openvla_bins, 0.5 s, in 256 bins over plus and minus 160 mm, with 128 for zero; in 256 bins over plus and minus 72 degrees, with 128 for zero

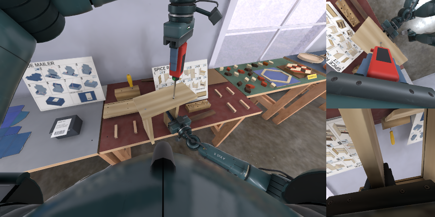R 36 16 608, -48 -67 56, -88 35 -33, 16. L 47 -157 381, 0 65 76, -48 66 -57, 42. Base. Head 0 49. Camera 1405, 0 -66 -75

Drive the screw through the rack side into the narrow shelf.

128 128 128 128 128 128 0 128 130 129 128 128 128 73 128 128 128 128 128
